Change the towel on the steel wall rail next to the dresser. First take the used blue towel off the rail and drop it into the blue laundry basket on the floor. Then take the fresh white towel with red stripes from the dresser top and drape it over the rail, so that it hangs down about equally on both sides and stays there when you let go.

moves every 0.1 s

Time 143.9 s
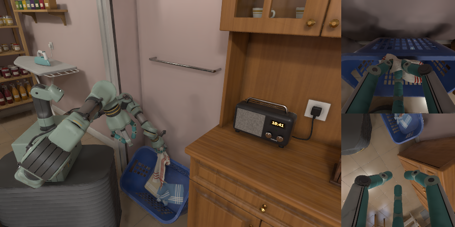C525 R461621443526594521596477485030t500478646i520511646m480511647e423586367 L488726579529588537595479476004t500511647i507495647m491496647e424636593

L499426492502500499500
L499426492502500498500
L498427491
L498427492501500498500e489460497
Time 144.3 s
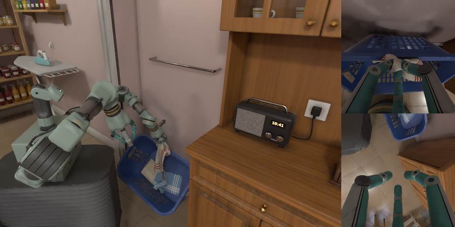C525 R461621443526594521596477485030t500478646i520511646m480511647e423586367 L488704577530588538595479476004t500511647i507495647m491496647e420623595

L498426492502500498500e490459494
L498426491502500498500e490461493
L498427491e490463492
L497427491501500498500e489464491
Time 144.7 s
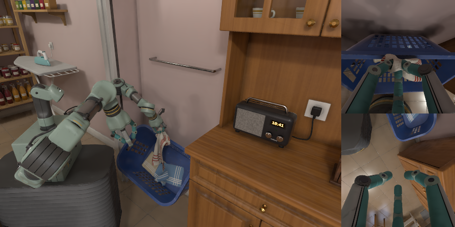C525 R461621443526594521596477485030t500478646i520511646m480511647e423586367 L488682574531587539594478475004t500511647i507495647m491496647e416611594

L497428492501500498500e488464490
L497428492e489465488
L497428492502500498500e489465486
L497429492502500498500e490466484
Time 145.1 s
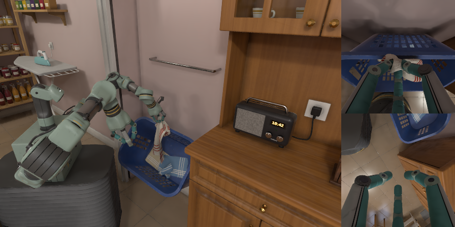C525 R461621443526594521596477485030t500478646i520511646m480511647e423586367 L487660572532586539594476475004t500511647i507495647m491496647e412600591

L497432492e490468484
L497438492501500498500e491471484
L497449493e493476485
L497461495e495482488
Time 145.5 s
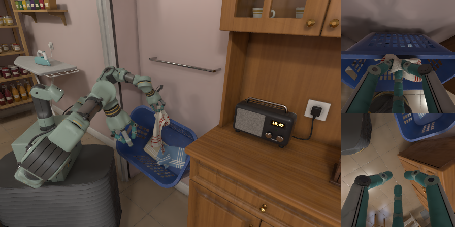C525 R461621443526594521596477485030t500478646i520511646m480511647e423586367 L487641570533585540594475475004t500511647i507495647m491496647e408590586

L498475497e498489492
L498486498501500499500e500494495
Le501498497
hold
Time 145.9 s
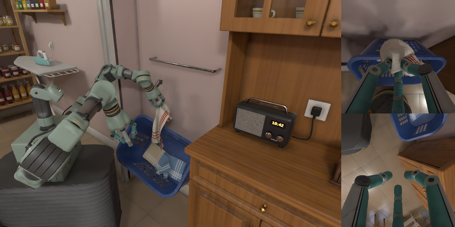C525 R461621442526594521596477485030t500478646i520511646m480511647e423586367 L486634569534585540593474475003t500511647i507495647m491496647e407587584

L500503501
L500503501
hold
hold
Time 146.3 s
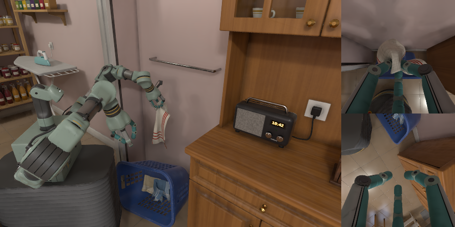C525 R461621442526594521596477485030t500478646i520511646m480511647e423587367 L486635570534585540593474475003t500511647i507495647m491496647e407587584

hold
hold
hold
hold
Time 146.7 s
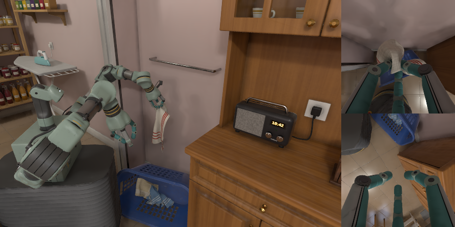C525 R461621442526594521596477485030t500478646i520511646m480511647e423587367 L486635570534585540593474475003t500511647i507495647m491496647e407588585

hold
hold
hold
hold
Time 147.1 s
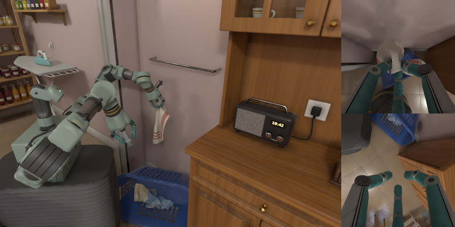C525 R461621442526594521596477485030t500478646i520511646m480511647e423587367 L486635570534585540593474475003t500511647i507495647m491496647e407588585

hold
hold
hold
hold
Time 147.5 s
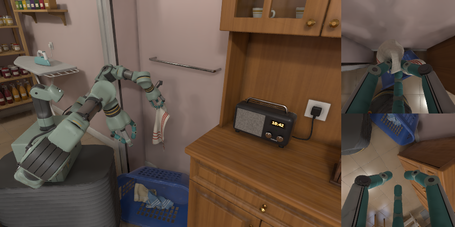C525 R461621442526594521596477485030t500478646i520511646m480511647e423587367 L486635570534585540593474475003t500511647i507495647m491496647e407588585

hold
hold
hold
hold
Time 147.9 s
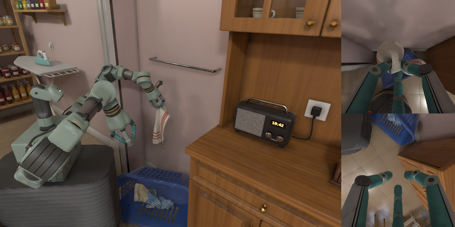C525 R461621442526594521596477485030t500478646i520511646m480511647e423587367 L486635570534585540593474475003t500511647i507495647m491496647e407588585

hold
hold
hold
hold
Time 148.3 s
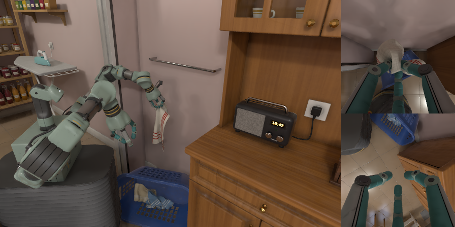C525 R461621442526594521596477485030t500478646i520511646m480511647e423587367 L486635570534585540593474475003t500511647i507495647m491496647e407588585

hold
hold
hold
R499498500 L499497499
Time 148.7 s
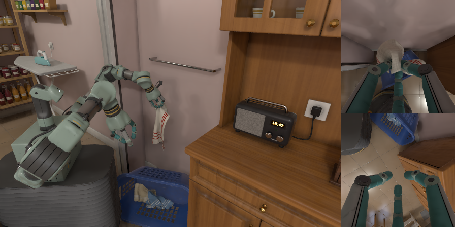C525 R461621442526594521596477485030t500478646i520511646m480511647e423587367 L486635570534585540593474475003t500511647i507495647m491496647e407588585

R499495500e502497501 L499495499e502495498
R499492500e502493501 L499491499e502492498
R499487499e502489500 L499487500e502488499
R499484499e501485500 L499483500e502485499
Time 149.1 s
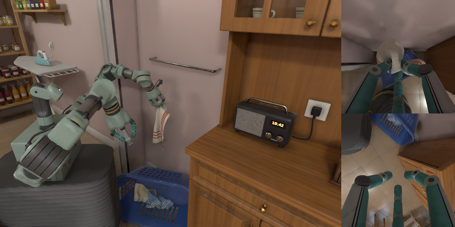C525 R461619443526594521596477485030t500478646i520511646m480511647e423585367 L486633569534585540593474475003t500511647i507495647m491496647e407585584

R499480499e501481500 L499480500e502481499
R499476500e501477501 L499475500e502477499
R499471500e501474501 L499471500e502474498
R499467500e501471502 L499467500e502472498
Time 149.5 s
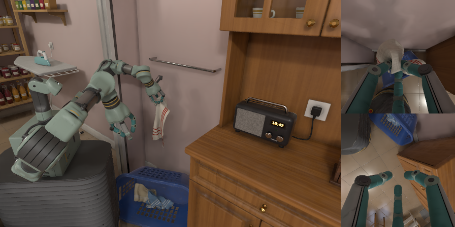C525 R461612442526594521596477485030t500478646i520511646m480511647e423578367 L486626570534585540593474475003t500511647i507495647m491496647e407578584

R499466500e501470502 L499466500e502471498
R499467500e501470502 L499467499e502471498
R499468499e501471501 L499468499e502471498
R499470499e501472501 L499470499e502472498
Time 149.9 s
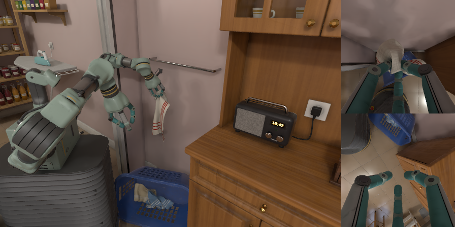C525 R461601443526594521596477485030t500478646i520511646m480511647e423568367 L486616570534585540593474475003t500511647i507495647m491496647e407569584

R499471499e501473501 L499470500e502472499
R499473500e502473500 L499472500e502473499
R499472500e502473500 L499471500e502473499
R499471500e502472501 L499470500e502473499
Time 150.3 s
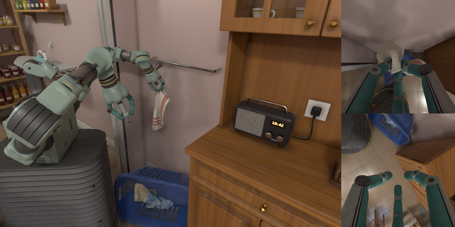C525 R461592443526594521596477485030t500478646i520511646m480511647e423559367 L487607570534585540593474475003t500511647i507495647m491496647e407559584

R499471499e501473501 L498471500e503473499
R499472499e501473501 L499472500e503474499
R498473499e502474500 L499473499e503474499
R498471500e502473501 L499471499e503473499
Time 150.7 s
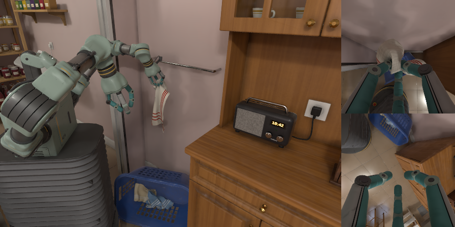C525 R461583442526594521596477485030t500478646i520511646m480511647e422550367 L487598570534585540593474475003t500511647i507495647m491496647e407550584

R499471500e502473501 L499470499e503473499
R499471500e502473501 L498470500e502473499
R499472500e502473501 L499472500e502473499
R499470500e501472501 L499471500e502473499
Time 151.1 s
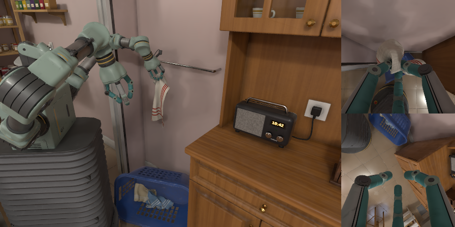C525 R461574443526594521596477485030t500478646i520511646m480511647e423541367 L486589570534585540593474475003t500511647i507495647m491496647e407541584

R499471499e501472501 L499471499e503473499
R499471499e501473501 L499471499e503473499
R499472499e502474500 L498472499e503473499
R499471500e502473501 L499470500e502473499
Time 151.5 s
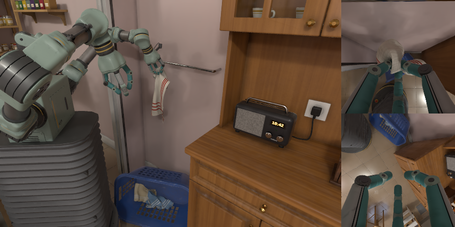C525 R461565442526594521596477485030t500478646i520511646m480511647e423532367 L487580570534585540593474475003t500511647i507495647m491496647e407532584

R499472500e502473501 L499471500e502473499
R498471500e501473501 L499470500e502473498
R498472500e501474501 L498471500e502474498
R498472499e501475501 L498472499e503475498
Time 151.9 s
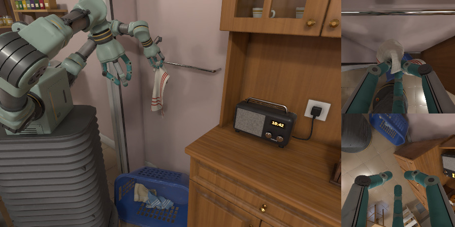C525 R461556443526594521596477485030t500478646i520511646m480511647e422523367 L487571570534585540593474475003t500511647i507495647m491496647e407523584

R499474499e502475501 L498473499e503475499
R499473499e502474501 L499473499e503474499
R499473500e502474501 L499472500e503474499
R499472500e502474501 L499472500e503474499
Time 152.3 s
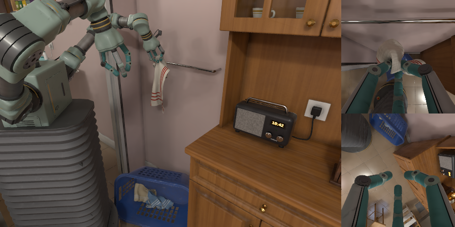C525 R461547442526594521596477485030t500478646i520511646m480511647e422514367 L487562570534585540593474475003t500511647i507495647m491496647e407515584

R499472500e502474501 L499472500e503474499
R499471500e502473501 L499471500e503473499
R499471499e502473501 L499471499e503473499
R498471499e502473501 L499470499e503473499
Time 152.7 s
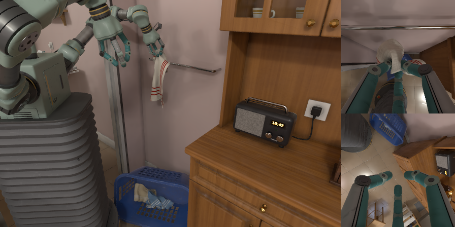C525 R461539443526594521596477485030t500478646i520511646m480511647e423505367 L487553570534585540593474475003t500511647i507495647m491496647e407506584

R498471499e502473501 L498471499e503473499
R498471499e501472501 L498470500e503472499
R499471500e502472501 L498471500e503472499
R499472500e502472501 L499472500e503472499
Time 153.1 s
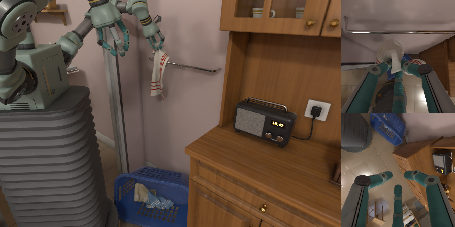C525 R461529442526594521596477485030t500478646i520511646m480511647e423496367 L486544570534585540593474475003t500511647i507495647m491496647e407497584

R499475500e503474500 L499475499e504474500
R499479499e503478500 L499479499e504478500
R499484499e503483500 L499483499e504483500
R499488499e502489500 L499487500e503489499
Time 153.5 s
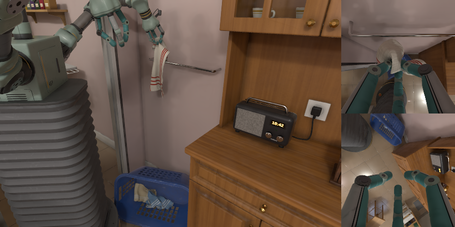C525 R461522442526594521596477485030t500478646i520511646m480511647e423488367 L487537570534585540593474475003t500511647i507495647m491496647e407489584

hold
L498495500
R498497500
hold
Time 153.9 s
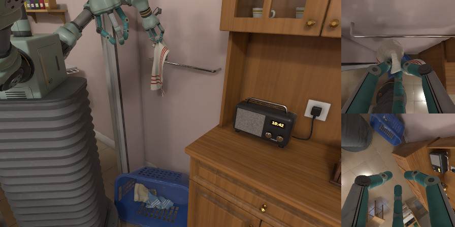C525 R461521442526594521596477485030t500478646i520511646m480511647e423487367 L487536570534585540593474475003t500511647i507495647m491496647e407488585

hold
hold
hold
L500495499502504501500
L501493499503509503500
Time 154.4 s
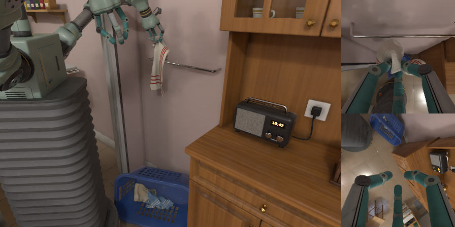C525 R461521443526594521596477485030t500478646i520511646m480511647e423487367 L487536570534585540593475474003t500511647i507495647m491496647e407487585

L502490498505514504500
L502489498506518505500
L502488498507520506500
L502487499507521506500
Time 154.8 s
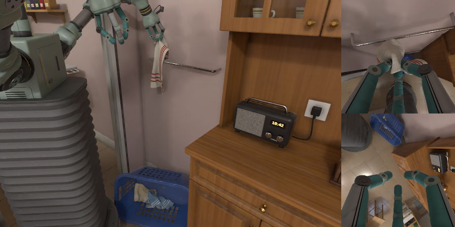C525 R461521442526594521596477485030t500478646i520511646m480511647e423487367 L488533569537584539588482456003t500511647i507495647m491496647e406486584

L503487499507521506500
L503487499507521506500
L503488498507521507500e502499498
L503487499507521507500e504502500
